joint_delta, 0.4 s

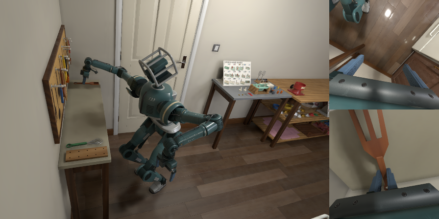R joints 117 104 -98 76 81 -93 -8, 293 -707 66, 22 -8 -97, 35 94 0, 15. L joints 19 114 -27 114 109 -76 12, 317 471 57, 0 0 -100, 0 100 0, 110. Torso joints 239. Base. Camera 908 945 961, -61 -58 -54, -75 64 15

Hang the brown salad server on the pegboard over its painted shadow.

R535553516766495508681485 L500499499500499501500500 T501
